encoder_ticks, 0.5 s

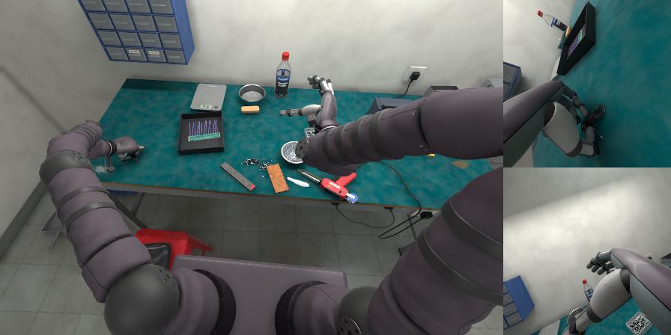R joints -17 18 1 137 12 -61 35, 614 -77 418, 70 64 -32, 71 -59 38, 114, tips 15 -24 137, 21 109 141, 4 109 141, -13 110 136, -28 111 118. L joints 47 68 13 44 23 41 -121, 648 616 -2, 29 24 -93, -68 73 -2, 8, tips 16 -23 121, 16 -59 123, 7 -35 80, -9 -32 70, -22 -32 63. Torso joints 586. Camera 44 8 868, 56 5 -83, 9 -100 0
1852,2250,2063,3608,2189,1351,2445,114,15,-24,137,21,109,141,4,109,141,-13,110,136,-28,111,118,2587,2823,2192,2549,2308,2511,669,8,16,-23,121,16,-59,123,7,-35,80,-9,-32,70,-22,-32,63,586

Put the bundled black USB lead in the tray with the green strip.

1851,2250,2063,3608,2189,1351,2445,114,15,-24,137,21,109,141,4,109,141,-13,110,136,-28,111,118,2587,2823,2192,2548,2307,2511,669,0,16,-27,121,17,-53,122,7,-35,79,-9,-32,70,-22,-32,63,586
